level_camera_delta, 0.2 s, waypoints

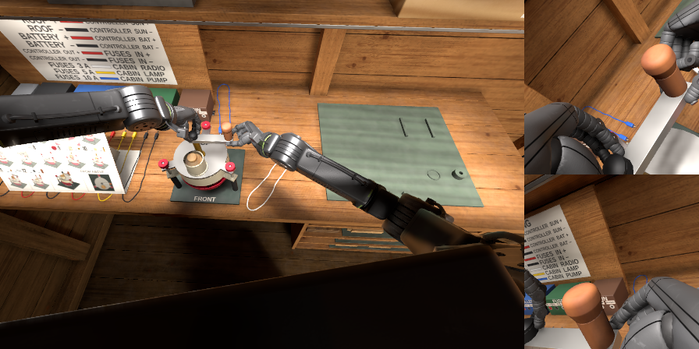R -91 512 411, -86 50 3, 4 0 100, 9, tips 13 24 104, 13 54 105, 5 38 52, -9 36 47, -18 35 43. L -193 494 411, -1 100 -1, -33 -2 -94, 19, tips 14 -25 104, 20 -56 105, 5 -57 105, -8 -34 54, -18 -33 49. Base. Camera 1566, 0 87 50, 100 0 0

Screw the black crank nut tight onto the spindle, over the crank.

R500500500500500500491t504530487i505469484m500500500r500500500l500500500 L499498502500546499485t500489497i499507498m500507498r500500499l501500499 B500500500
